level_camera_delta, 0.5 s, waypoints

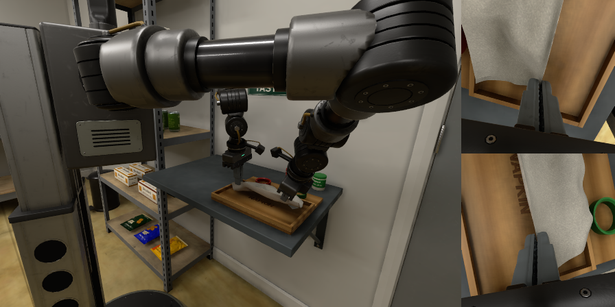R 178 306 611, -8 83 55, 58 -41 70, 2. L 37 307 730, 8 99 10, -63 13 -76, 2. Base. Camera 377, 1 27 96, 100 -3 0

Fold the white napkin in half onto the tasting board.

R476532469509500492499 L475533470503500497501 B500500500
